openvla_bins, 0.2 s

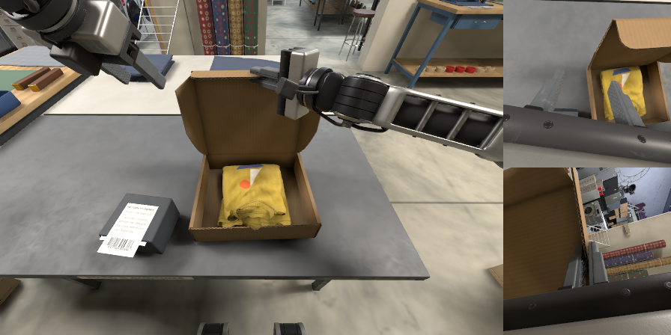R 11 -193 414, -72 -43 54, -1 -78 -63, 6. L -189 -153 337, 16 13 98, 96 20 -18, 60. Base. Head 0 48. Camera 480, 0 -67 -74

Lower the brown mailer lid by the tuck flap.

128 129 132 151 127 129 18 128 128 128 128 128 128 140 128 128 128 128 128
